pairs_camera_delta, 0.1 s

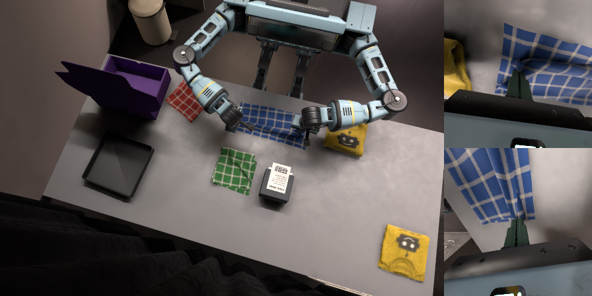R 61 -119 1416, 12 2 99, -25 97 1, 1. L 355 -82 1390, 8 16 98, -95 -29 12, 2. Base. Camera 2142, -4 -30 -95

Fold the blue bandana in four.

R: position x=-1 y=+6 z=-7 rotation rx=-1.4 ry=-0.4 rz=+0.2 grip=-1 | L: position x=-4 y=+3 z=-8 rotation rx=-5.4 ry=-1.0 rz=+0.5 grip=-2 | base forward=+0 left=+0 turn_left=+0.0
